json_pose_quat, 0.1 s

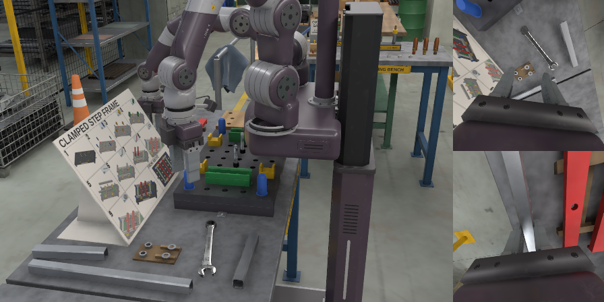R 557 -254 9, 0 0 -100, -100 2 0, 25. L 230 377 172, 0 -1 -100, -75 66 0, 55. Base. Camera -87 1291 643, 22 -89 -40, -97 -22 -3
{"right": {"position": [0.557, -0.254, 0.009], "rotation": [0.002, 0.699, -0.715, 0.000], "gripper": 0.025}, "left": {"position": [0.230, 0.377, 0.172], "rotation": [0.003, 0.410, -0.912, 0.002], "gripper": 0.055}, "base": [0.000, 0.000, 0.000]}

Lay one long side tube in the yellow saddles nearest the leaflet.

{"right": {"position": [0.557, -0.254, 0.043], "rotation": [0.002, 0.699, -0.715, 0.001], "gripper": 0.015}, "left": {"position": [0.230, 0.378, 0.172]}}
